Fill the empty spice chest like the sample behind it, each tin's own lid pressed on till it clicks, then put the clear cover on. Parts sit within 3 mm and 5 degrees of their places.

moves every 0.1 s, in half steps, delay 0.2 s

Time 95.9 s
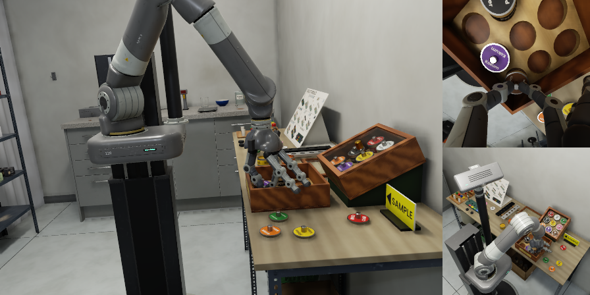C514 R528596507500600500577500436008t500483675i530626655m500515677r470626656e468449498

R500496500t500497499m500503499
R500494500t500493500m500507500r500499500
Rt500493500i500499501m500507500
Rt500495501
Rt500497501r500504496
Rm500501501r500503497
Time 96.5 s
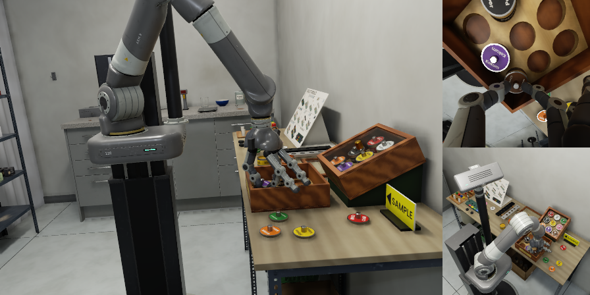C514 R528595507500600500577500436022t500476675i530626656m500522677r470622659e467448498

R500496500t500502501m500497501r500504496
R498480499t500506498i500497502m500490497r500503497
R500466494t500503500i500500501m500497500r500505495
R497462476500504500500t500508497i500498502m500488496r500504497
R498464451500510500500t500499501i500501499m500503502r500505496
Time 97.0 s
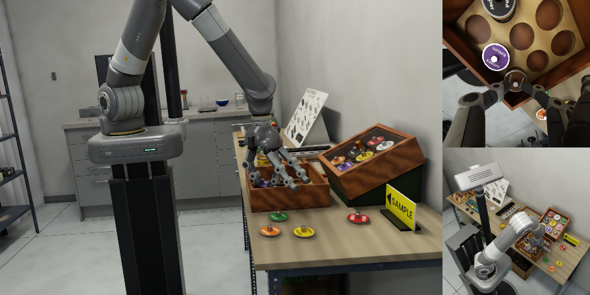C514 R528592506500600500577500436018t500477675i530623658m500518677r470619662e466447499

R497476421500518500500r500505496
R496490398500524500500
R495498390502526501500
R495500390502528501500i500501500m500501500
R496500398500526500500
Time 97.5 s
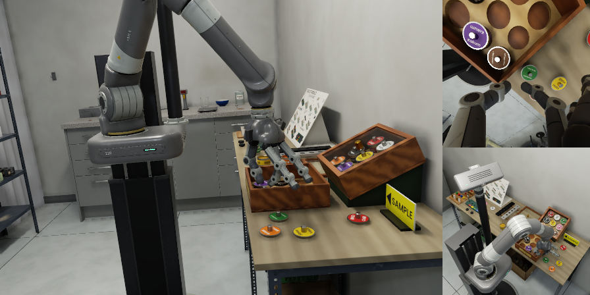C514 R527585487500600500566500425020t500477676i530624657m500520678r470624658e459445495

R495500411498520499500e493514465
R496504428498514499500e495514469
R498510445497508500500e500516476
R499516470e506514484
R499518492e508510491
